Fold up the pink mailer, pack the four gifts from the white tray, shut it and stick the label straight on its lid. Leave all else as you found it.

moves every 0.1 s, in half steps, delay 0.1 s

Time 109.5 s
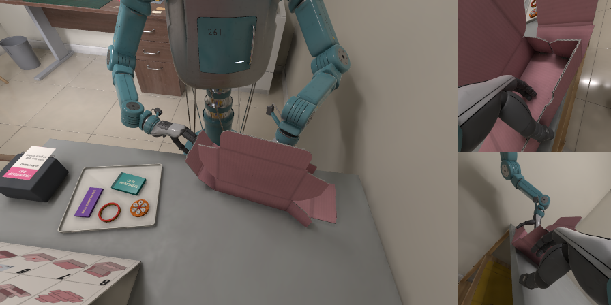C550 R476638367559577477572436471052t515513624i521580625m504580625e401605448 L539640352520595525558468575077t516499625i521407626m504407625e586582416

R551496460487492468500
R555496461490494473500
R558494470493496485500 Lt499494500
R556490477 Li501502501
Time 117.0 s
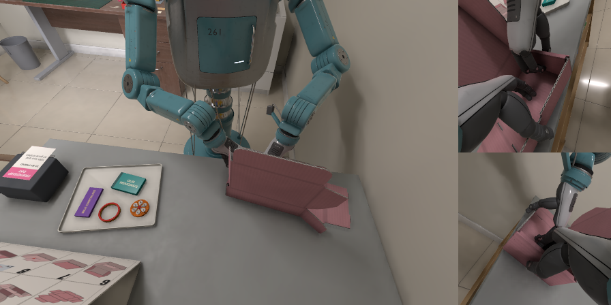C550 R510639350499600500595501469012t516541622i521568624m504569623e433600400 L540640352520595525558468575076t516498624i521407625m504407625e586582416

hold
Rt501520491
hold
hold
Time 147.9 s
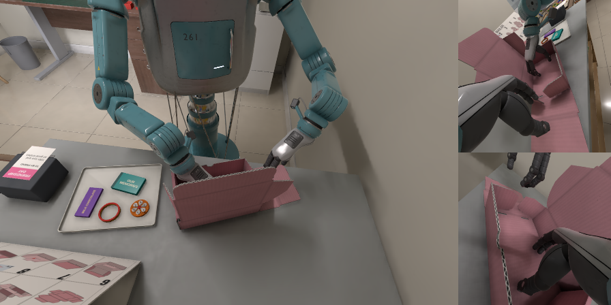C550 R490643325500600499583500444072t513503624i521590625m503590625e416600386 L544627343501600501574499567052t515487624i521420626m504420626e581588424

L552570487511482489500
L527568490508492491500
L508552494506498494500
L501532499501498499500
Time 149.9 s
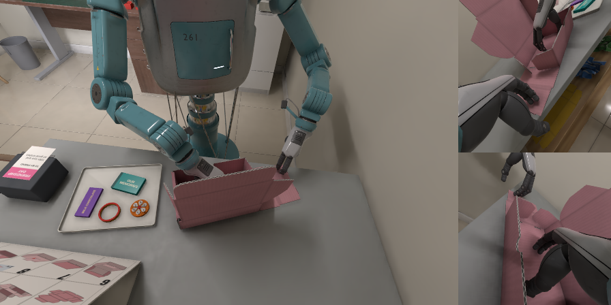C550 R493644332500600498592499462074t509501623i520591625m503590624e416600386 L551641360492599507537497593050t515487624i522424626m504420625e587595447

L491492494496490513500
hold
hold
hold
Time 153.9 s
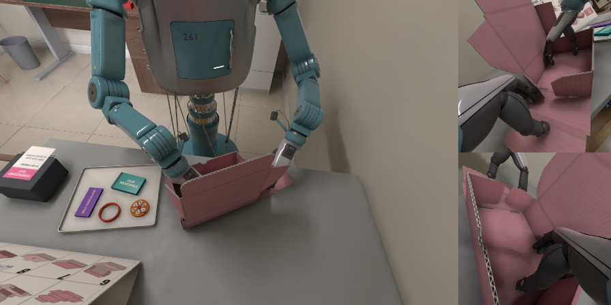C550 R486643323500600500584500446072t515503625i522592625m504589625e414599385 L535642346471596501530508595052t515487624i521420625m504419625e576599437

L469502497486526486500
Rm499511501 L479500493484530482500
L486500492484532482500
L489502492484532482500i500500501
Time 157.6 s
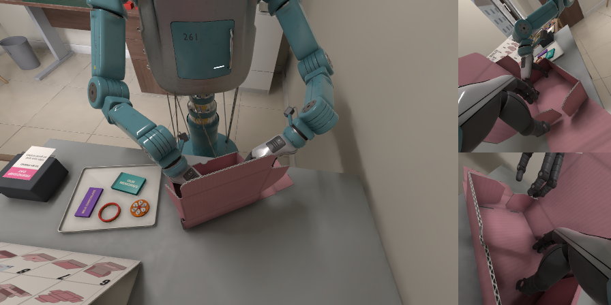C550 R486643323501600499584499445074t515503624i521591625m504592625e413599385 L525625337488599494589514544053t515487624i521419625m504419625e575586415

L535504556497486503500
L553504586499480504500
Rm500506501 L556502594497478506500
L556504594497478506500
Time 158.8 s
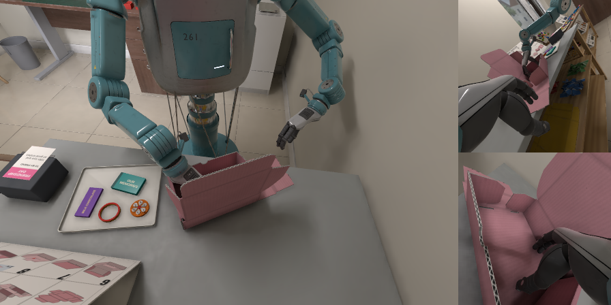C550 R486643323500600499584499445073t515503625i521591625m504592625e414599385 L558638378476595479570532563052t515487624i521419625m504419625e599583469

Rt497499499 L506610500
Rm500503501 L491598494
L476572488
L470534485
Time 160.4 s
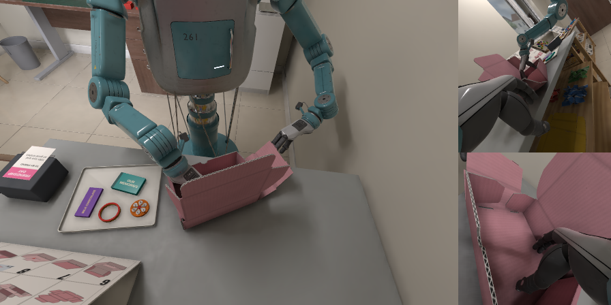C550 R486643323500600499584499445074t515503625i521591625m504592626e414599385 L549640369466591476573542554052t515487624i521419625m504420625e591592460

L477494458481516531500
Rt497501499m501500500 L474496455482514533500m499499500
L468498452482512533500
L459498454483510531500
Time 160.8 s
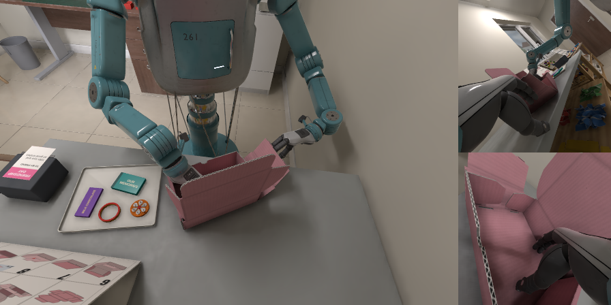C550 R486643323500600499584499445074t515503625i521591625m504592625e414599385 L544638361444577469567564538052t515486624i521419625m505420625e581600449

L451498455486508528500
L447496460492504520500
Rm500499501 L447494465496502510500m500498501
L454490472
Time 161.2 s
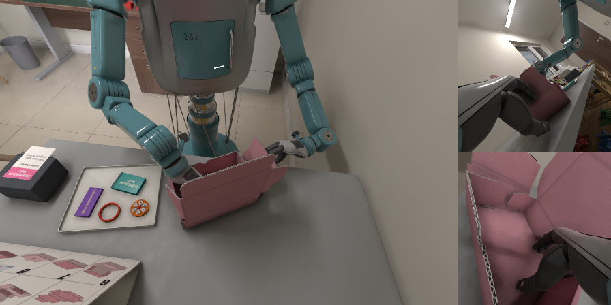C550 R486643323500600499584499445074t515503624i521591625m504592625e414599385 L533636352428560465554580526052t515486624i521419625m504420625e570603436

Rm500498501 L467484476
Rt498502501 L476478482501500496500i500500501
Rm501498501 L476476482503498494500i500498501e510496501
L470478482506500491500i500494501e508496500
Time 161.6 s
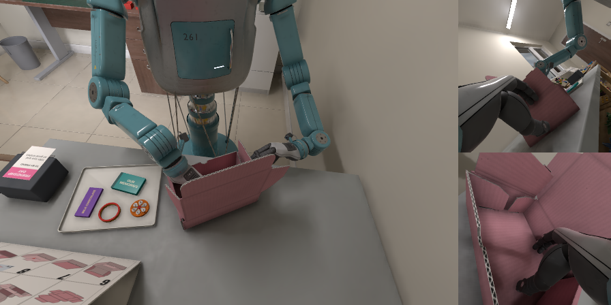C550 R486643323500600498584499445074t515502624i521591625m504592625e414599385 L526633348428559465553581526048t515486624i521424625m504422625e567603433

R494530506 L463482481506500491500i499491501m499494501e504496496
L462490482507500487500i499489501m499493501e503496494
Rt502504500 L464496482510500482500i500491501
L472500486512500473500i500497500m500496501
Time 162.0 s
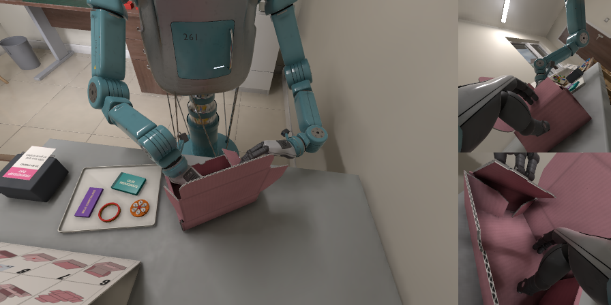C550 R486643323500600498584499445074t512502624i521591625m504591625e414599385 L520628344432565467558576528052t515486624i521419626m504420625e569602432

Rt502504500 L480506489514500469500i500502500
Rt503504501 L486508492515500467500i500504499
Rm502499501 L490510493517500466500m501500500
Rt504505501 L490512493517500466500m501501500
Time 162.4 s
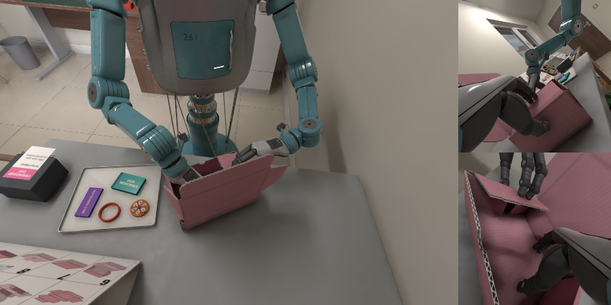C550 R486643323500600498584499446074t513502624i521591625m504591625e413599385 L516629343447581474573559535054t515486624i521418626m504416626e573598429

L490514493517500466500m500502500
L490516493517500466500m500502500
Rt504505501 L493518493517500466500m500502500
Rm501498501 L494518494514498474500m500502500
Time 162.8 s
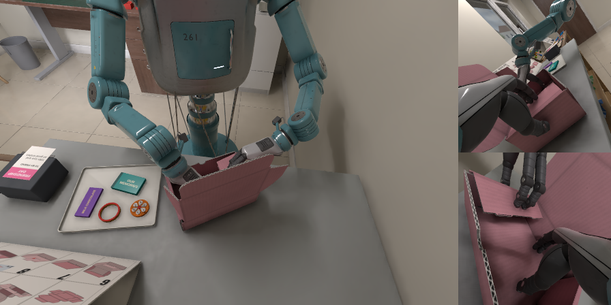C550 R485643323500600498584499446074t514502624i521591625m505591625e414599385 L515632342468594485584535541053t515486624i521420625m504418625e575592423

Rm500498501 L499512496508498486500m500502500
Rt505505500 Li501500501m500502500
Lm500502500
hold
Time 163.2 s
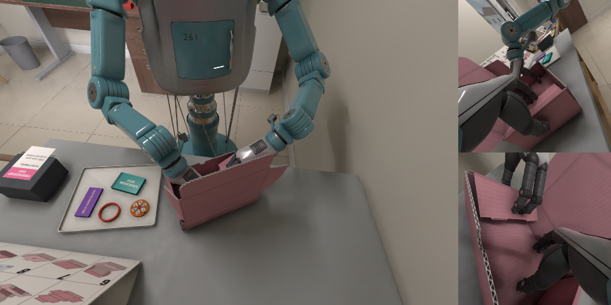C550 R485643323500600498584499446074t514502625i521591625m504591625e414599385 L514634342480598490587522543052t515486624i521420625m504418625e575590419

L503508500503500497500t500495500m500501500
Rt506506501 L503516503506498489500m499500500
L506520506508498483500
Rt506507501 L509520506511500483500t500496500
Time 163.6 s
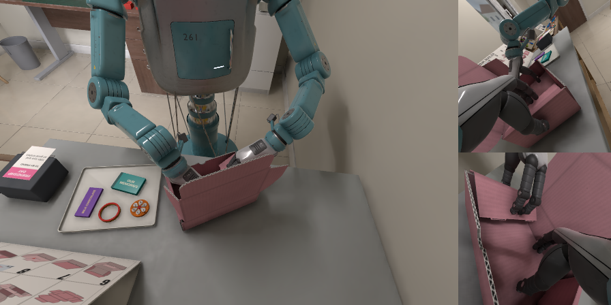C550 R485643323500600498584499446074t514502624i521591625m504591625e413599385 L515635342484598491588518544049t515483624i522420626m504419625e575589418

L511518503511500483500t500496500
Rt506507501 L513518504510500482500m501500500
Rt507507501 L511514503507500484500t500497500
Lt500497500i499500499
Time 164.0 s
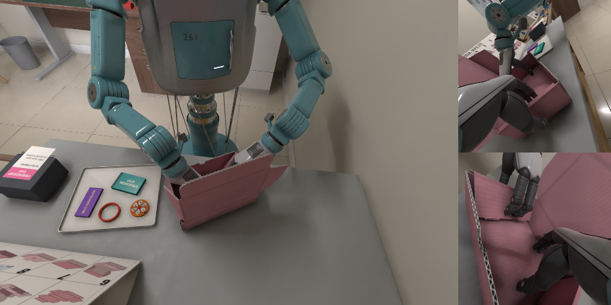C550 R485643323500600498584499446074t514502624i521591625m504591625e413599385 L517638344496600499589504545045t515479624i522419626m504418625e574587416

Rm500497501 Lt500497500
Lt500497500
Lt500497500
Lt500497500
Rt507507500 Lt500497500
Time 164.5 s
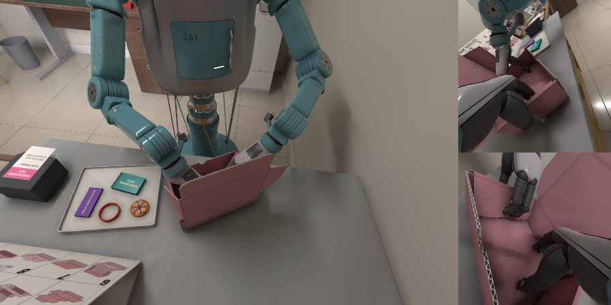C550 R485643323500600499584499446073t515503624i521591625m504591625e413599385 L518639344500600500589500545041t515475624i521419625m504418625e574587415

Rm499497501 Lt500497500
Lt500497500
Lt500497500
Rt506506501 Lt500497500
Rt505506501 Lt500497500
hold
Rm500497501 Lt499498500
Lt499497500
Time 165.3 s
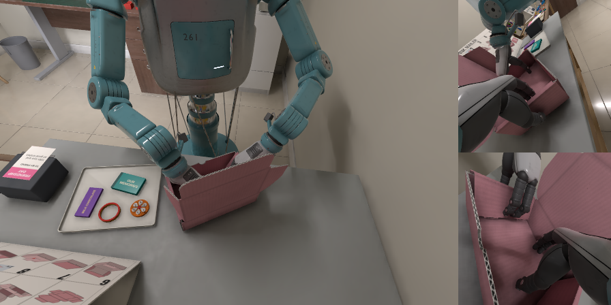C550 R486643323500600499584499446072t516504625i521591625m504591625e414599385 L518639344500600500589500545034t515467624i521419625m504418625e574587415

Rt504505500
Lt500497500
Lt501495498i500505500m500502500
Rt503505501m501497501 L501504499t502486494i500511499m500506499
Rt503504501 L503504500t503477490i500518498m500510498
Lt502477490
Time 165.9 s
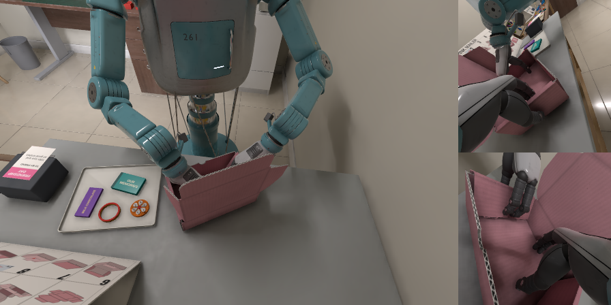C550 R486643323500600499584499446072t516504624i521591625m504591625e413599385 L518639344500600500589500545029t515464624i521421625m504419625e574587415

L500498497i500513498m500506499
L497498497t502480492i500512498m500504500
Rt502504500 L497498497i499512497
Li499512497m500504499
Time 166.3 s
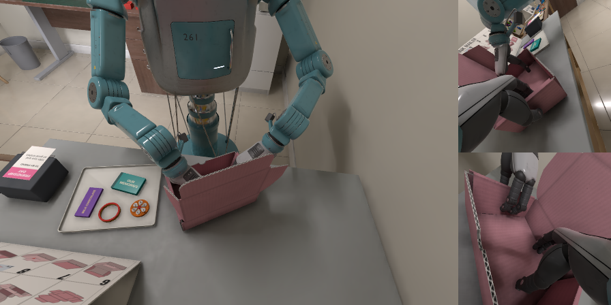C550 R486643323500600499584499446072t516503625i521591625m504590625e414599385 L519639345500600500589500545016t515459622i521428625m504427624e574587416

Lt502479491i499513497m500505499
Li500513497m500505499
L496498496
Rt502504501m501498501
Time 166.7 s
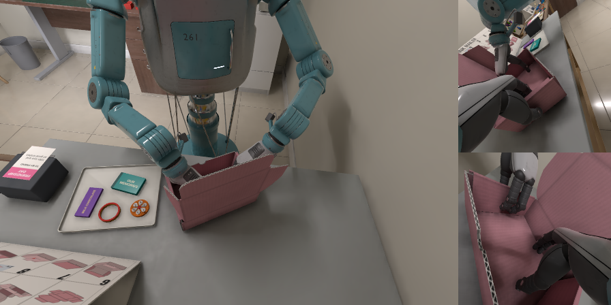C550 R486643323500600498584499446072t516503624i521591625m504590625e413599385 L520639345500600500589500545011t515457622i521431624m504429624e575587416

Rt501504501 Lt502480491i500511497m500504499
hold
hold
Lt502481491i499510497m500503499
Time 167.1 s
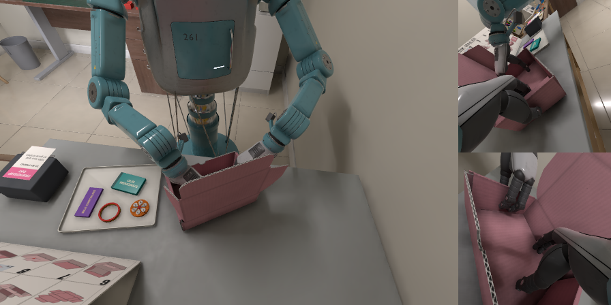C550 R486643323500600499584499446072t516503625i521591625m504590625e414599385 L520639345501600500589499545006t516454622i521434624m504432623e575587416

Rt501502500i500499500
R497504511506496503500t500505500i500493500m500494500 Li500508498m500502500
R499460516504492501500t499510500i500488500m500488500
R506432520503482497500t499510500i500487501m500488500 L496498496500500500500t502481492i500510497m500503500
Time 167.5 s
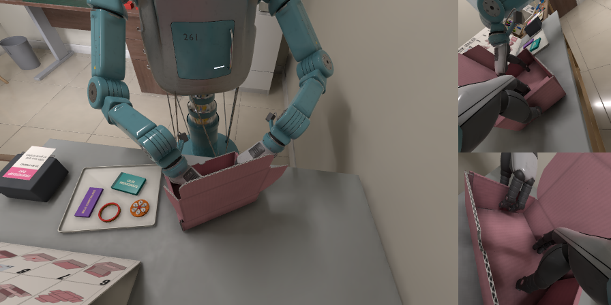C550 R485643324499600499584500446069t516505625i521589625m504590626e413599385 L520639345500600500589500545005t516454622i521435624m504433623e575587416

R513428530499472493500t499509499i500488500m500488499 Lt502483492i499512496m500505498
R515446537497466492500t500509500i500488500m500487500 Lt502483493
R515458537497464492500t500509500i500487500m500488500 Li499513496m500506498
R516462535498462490500t500510500i500489500m500489500
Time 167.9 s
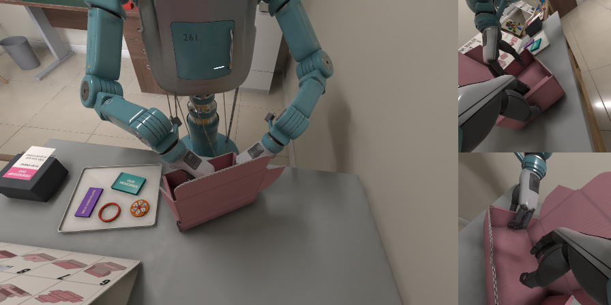C550 R487630329503600499593496462041t515517624i521573626m504573625e410597383 L519639344500600500589500545004t515452622i521434624m504432624e574587416

R515462537498462490500t500511500i500494500m500494500
R517470537500462494500t500505499i500495499m500498499
R523486539499462501500t501514496i500489497m500494498
R526498542500462506500t500503500i501500500m500499500 Lt502482492i500514496m500507498
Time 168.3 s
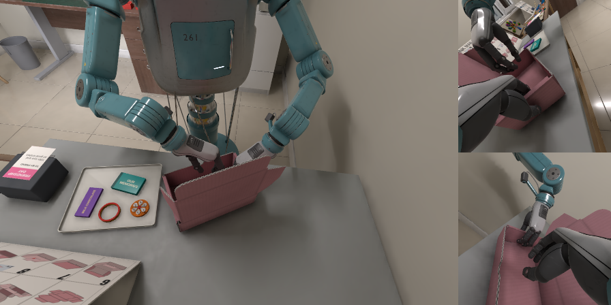C550 R491622337509600499599490489020t515528625i521562626m504563625e409594381 L519639344500600500589500545004t515452622i520433624m504432624e574587416

R526500542501460507500t500505499i500498499m500499500
R536500543501462507500t501510497i500496498m500497499
R551504548500466506500t500498500i500502500m500501500
R561512543500476503500t499496502i500505502m500502501
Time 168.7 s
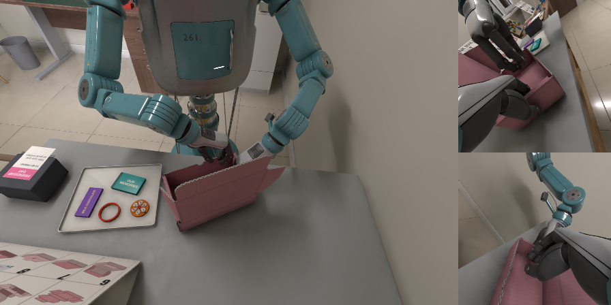C550 R497622346505600501598495517008t516536623i521557624m504560624e415592378 L519639344500600500589500545004t515452623i521433625m504432624e574587416

R563516533500486503500t499493503
R547516521i500503501 Lm501508497
R523508508
R504502501
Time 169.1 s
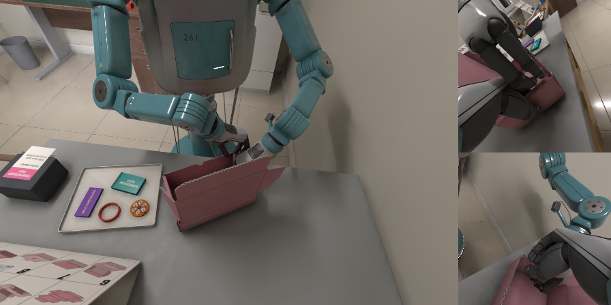C550 R508625354502600501596497529015t515532624i521562626m504562625e425592377 L519639344500600500589500545004t515452623i521433625m504432624e574587416

hold
hold
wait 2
R500498503
hold
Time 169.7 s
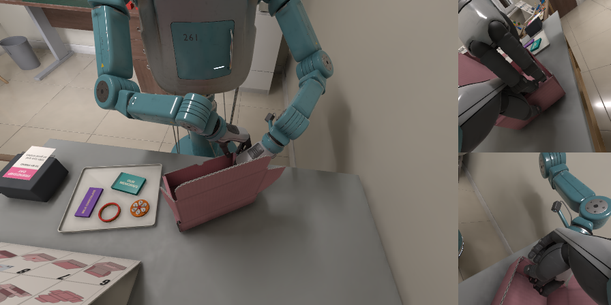C550 R509625354503600501596497529016t515532625i521562625m504562625e425592377 L519639344500600500589500545004t515452623i521433625m505432624e574587416

hold
R499502499 Lt501483492
R496506499 Lt500488495i499511497m500507497
R494512497 Lt500492497i500509498m500506498
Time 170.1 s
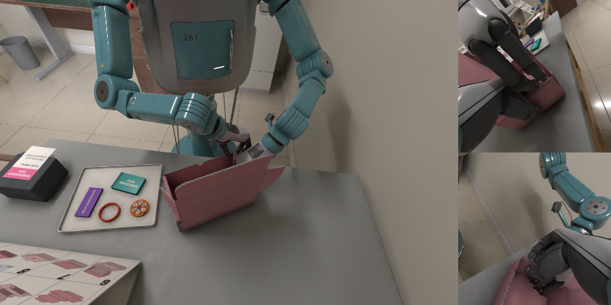C550 R509625354503600501596497529016t515532625i521562625m504562625e425592377 L519639344500600500589500545004t515452623i521434625m505432624e574587416

R494514497 Lt500493497i500507498m500505498
R499514499 Lt501494498i500505499m500504499
R499516499500500500500 L500502500t500495498i500504499m500503499
R497518500 L500504500t500496498i500504499m500502499e503496497
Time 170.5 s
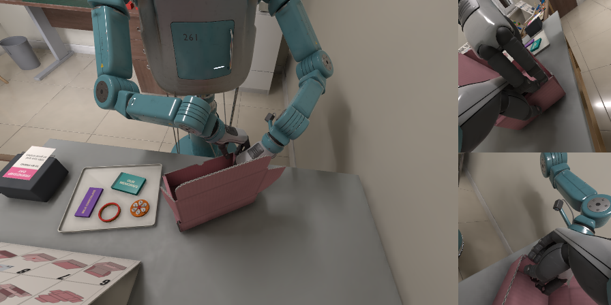C550 R509626354504600501596496529015t515532625i521562625m504561624e425593378 L519639344500600500589500545005t515453623i521433625m504432624e574587415

R496520499 L500506500i500503499
R496522499 L500506500t501496499
R496522499m500503503 Lt501497499
Rm500504504
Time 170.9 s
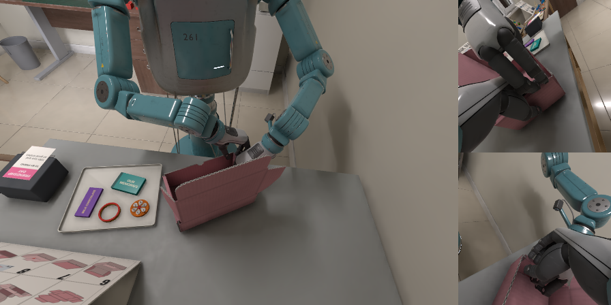C550 R509627354505600500595495529014t515532625i521562625m504559622e424593378 L519640344500600500589500545006t515453623i521433625m504432624e575586415

Rm500505505 Lm500502500
Rm500506505
R493522499m500507506 Li500502500
Rm499508506
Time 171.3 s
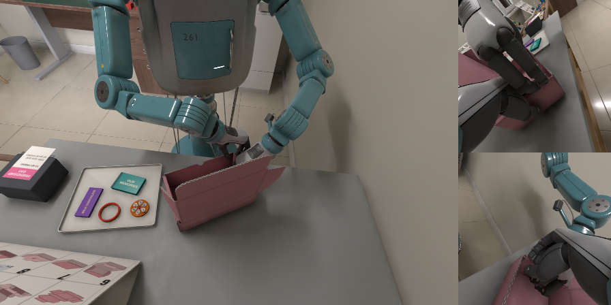C550 R509627354505600500595495529014t515532625i521562625m504559623e424593378 L519640344500600500589500545006t515454623i521433625m504432624e575586415

Lm500501499
Rm499509506
R493518499m499510506 Lt501495498i500504499m500502499
R493490501501506504500m499511507 Lt502487495i499510497m500506498
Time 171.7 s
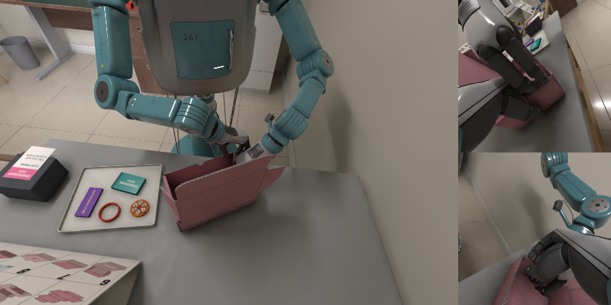C550 R509627354505600500595495529014t515532625i521562625m504559624e424593378 L519640344500600500589500545006t515454623i521433625m504432624e575586415

R494462503501514504500m500511506 Lt503479490i499515495m500508497
R499454507501524504500m500508503
R499462510500530503500m500496497 L503502500500502500500
R497476511500532503500m500493496 L508502500500506500500
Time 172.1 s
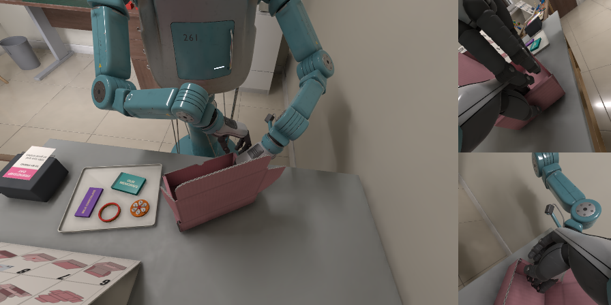C550 R508620355503600500599497517019t515532625i521562625m504570630e423593378 L519640344500600500589500545004t515452623i521434624m504433623e575587415

R499482510500532503500 L517500503500512500500
R499486510501534501500 L523500503500516500500m500507498
R499486513501534501500m500499499 L523500503500516500500
R497486511500532503500 L521500501500516500500
